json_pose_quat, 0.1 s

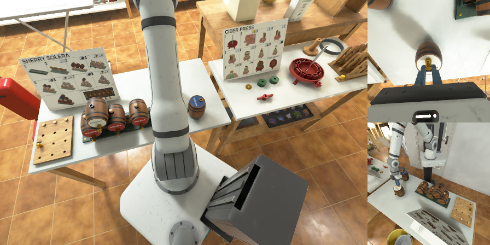R 433 -408 171, 15 -15 -98, 69 72 0, 14. Base. Head -55 61. Camera -38 96 833, 28 -40 -87, -82 -57 0
{"arm": {"position": [0.433, -0.408, 0.171], "rotation": [0.097, 0.370, 0.923, -0.041], "gripper": 0.014}, "base": [0.000, 0.000, 0.000], "head": [-0.960, 1.064]}

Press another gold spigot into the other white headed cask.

{"arm": {"rotation": [0.098, 0.370, 0.923, -0.041], "gripper": 0.000}}
